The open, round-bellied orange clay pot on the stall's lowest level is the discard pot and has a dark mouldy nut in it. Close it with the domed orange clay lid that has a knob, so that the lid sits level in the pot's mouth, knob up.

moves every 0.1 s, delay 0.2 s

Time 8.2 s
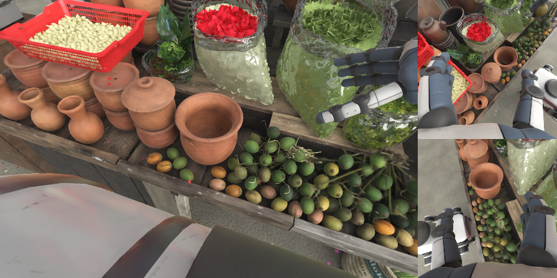C551 R553557330435565539554504584126t500425645i523574647m500574647r477574647e624490241 L431505353566562542536524410126t500576645i523426647m500426647r477426647e360528287

hold
Li500498499r500498499
Li500490495r500490495
Li500486493r500486493
Li500480489r500480489
Li500484491r500484491
Li500487491r500487491
Li500491492r500491492
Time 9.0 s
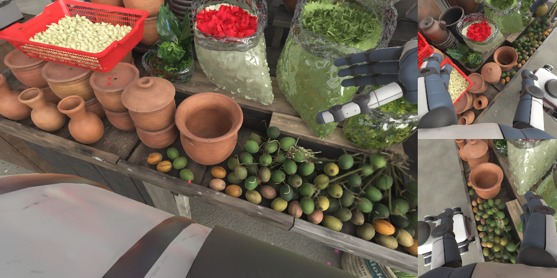C551 R553557330435565539554504584126t500425645i523574647m500574647r477574647e624490241 L431505353566562542536524410126t500576645i523413640m500426647r477413640e360528287

hold
Lt500499500m500501500
L503508501498497501500t500491500m500509500
L507521504495493503500t500488500m500512500
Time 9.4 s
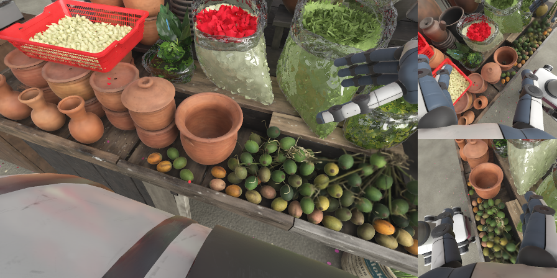C551 R553557330435565539554504584126t500425645i523574647m500574647r477574647e624490241 L431505353566562542536524410126t500576645i523400631m500426647r477400631e360528287

L510532506492489504500t500489500m500511500
L512539507490486504500t500491499m500511499
L513542508489485505500t500492500m500511500
L513543509489485506500t500493500m500511500
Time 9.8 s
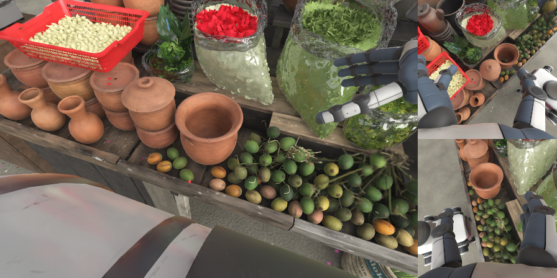C551 R553557330435565539554504584126t500425645i523574647m500574647r477574647e624490241 L434513355560567544543519412110t500565645i523398629m500437647r477398629e360529287

L514543509489485506500t500494500m500505500
L514543509489485505500t500493500m500504500
L513543510489485505500t500493499
L513542510490485505500t500496501i500501501m500515500r500501501
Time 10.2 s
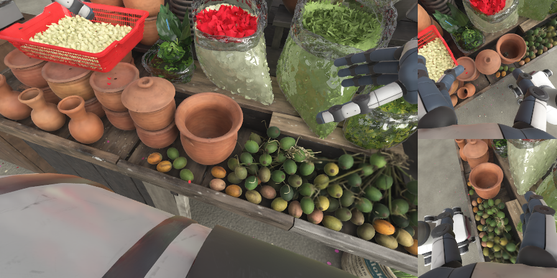C551 R553557330435565539554504584126t500425645i523574647m500574647r477574647e624490241 L439531358544579543561509421091t500558646i523398629m500449647r477398629e361527289

L514542511490485505500t500500499i500500501m500501500r500500501
L514542512489485506500t500498500m500499500
L513541513489485505500
L512538513490486505500
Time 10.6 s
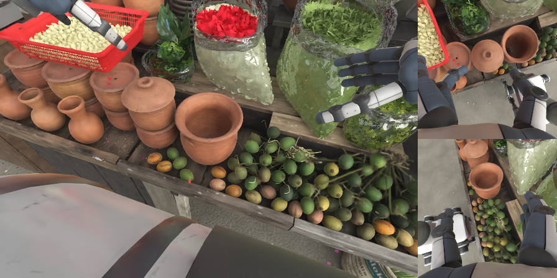C551 R553557330435565539554504584126t500425645i523574647m500574647r477574647e624490241 L444550363529588538577502436078t500553646i523398629m500457647r477398629e365523297

L510531511492489504500
L508523509495492503500
L505513505497495502500
L501505502
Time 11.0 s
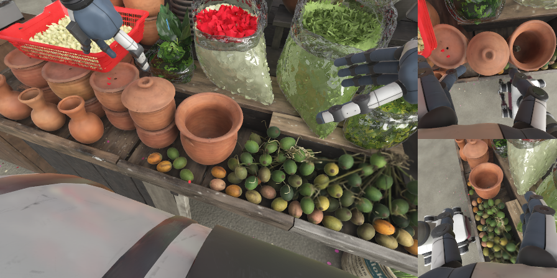C551 R553557330435565539554504584126t500425645i523574647m500574647r477574647e624490241 L449566368516595529588500452082t500551645i523398629m500452647r477398629e374517307

L500501500
Le498504501
hold
hold
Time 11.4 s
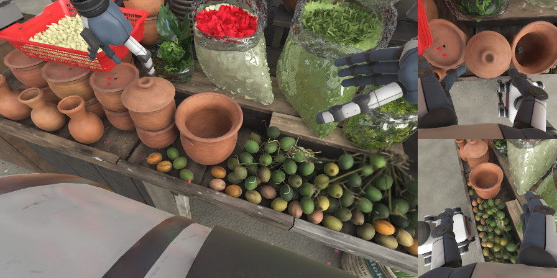C551 R553557330435565539554504584126t500425645i523574647m500574647r477574647e624490241 L450570369513596527590500456081t500551645i523398630m500452647r477398630e376516310

hold
L502506503t500495500m500505500
L504512505t500489500m500512500
L504516506t500489500
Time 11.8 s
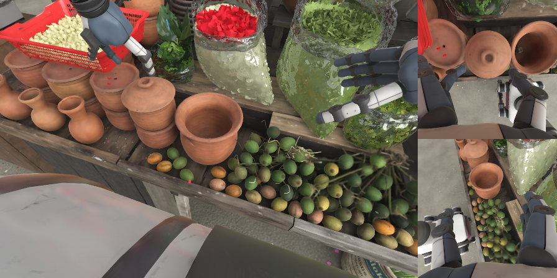C551 R553557330435565539554504584126t500425645i523574647m500574647r477574647e624490241 L450570369513596527590500456081t500551645i523398630m500452647r477398630e376517310

L503516506t500491500m500505500
L503516505t500494500m500504500
L503516505t500496499m500514498
L502516504t500498500m500502500
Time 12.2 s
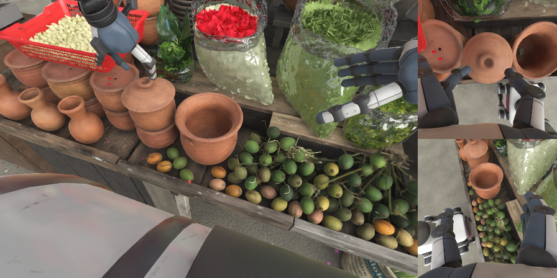C551 R553557330435565539554504584126t500425645i523574647m500574647r477574647e624490241 L452576371513596526590500456062t500541645i523398630m500462647r477398630e378518312

L502515503t500491499i500501501m500512498r500501501
L501512502t500497500i500500499m500502501r500500499
L501509501t500490500m500511500
L500505500t500488500m500503501
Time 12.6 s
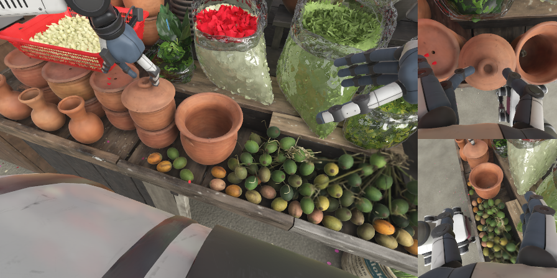C551 R553557330435565539554504584126t500425645i523574647m500574647r477574647e624490241 L453583373513596527590500456047t500536645i523398630m500471646r477398630e379519314

Lt500488500m500504500
L500500500t500493498i500497498m500512496r500497498
Lt500485494i500499500m500531487r500499500
Lt500475488i500503502m500545475r500503502
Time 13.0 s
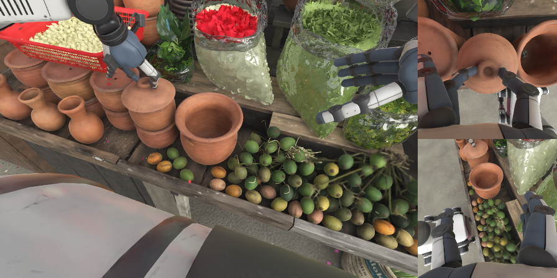C551 R553557330435565539554504584126t500425645i523574647m500574647r477574647e624490241 L453585373513596527590500456036t500528645i523402633m500474647r477402633e379519315

Lt500473488i500507506r500507506
Lt500470487i500508506m500544475r500508506
Li500505503r500505503
Li500503502r500503502
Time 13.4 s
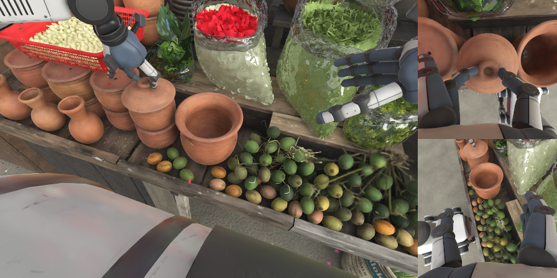C551 R553557330435565539554504584126t500425645i523574647m500574647r477574647e624490241 L453585374513596527590500456032t500528644i523405636m500478646r477405636e380519315

Li500504503r500504503
Li500506504r500506504
L500498500i500504502r500504502
Li500500499r500500499
Li500500499r500500499
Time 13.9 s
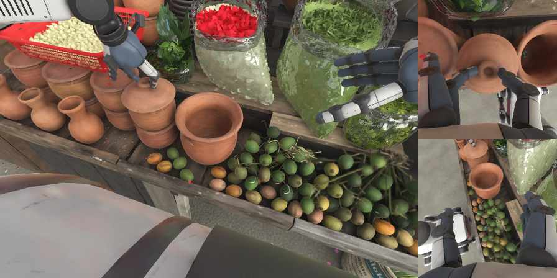C551 R553557330435565539554504584126t500425645i523574647m500574647r477574647e624490241 L453585374513596527590500456032t500527644i523412641m500478646r477412641e380519315

Li500503502r500503502
Li500507504r500507504
hold
L502494499i500502501r500502501
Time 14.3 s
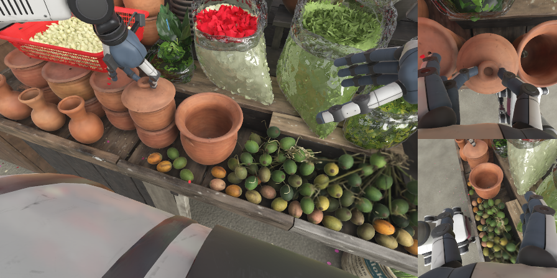C551 R553557330435565539554504584126t500425645i523574647m500574647r477574647e624490241 L453585374513596527590500456032t500527644i523414641m500478646r477414641e380519315

L506485498i500501500r500501500
L516479495500502500500
L529479491500507500500e513491510
L540484488500510500500i500502501r500502501
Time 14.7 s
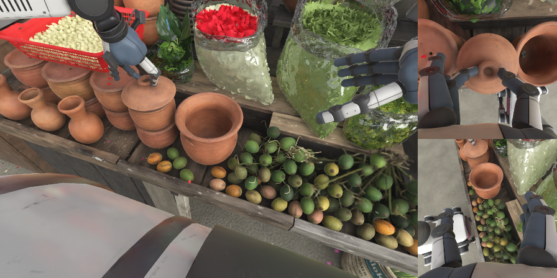C551 R553557330435565539554504584126t500425645i523574647m500574647r477574647e624490241 L454582373513595527590500456032t500527644i523419644m500478646r477419644e380518315

L545492487500512500500
L547498486500512500500
L547504486500512499500
L545511487500512499500e531500519
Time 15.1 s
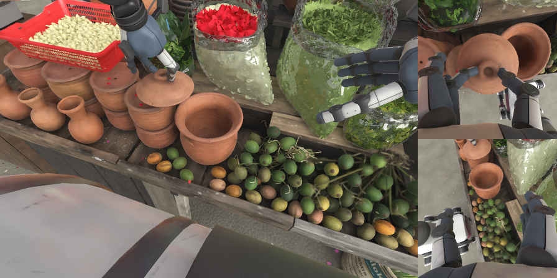C551 R553557330435565539554504584126t500425645i523574647m500574647r477574647e624490241 L469576369516595525583501445032t500527644i523421645m500478646r477421645e388513320

L542517488500512499500e530505518
L534520490500510500500
L523519492500506500500
L513515495500503499500
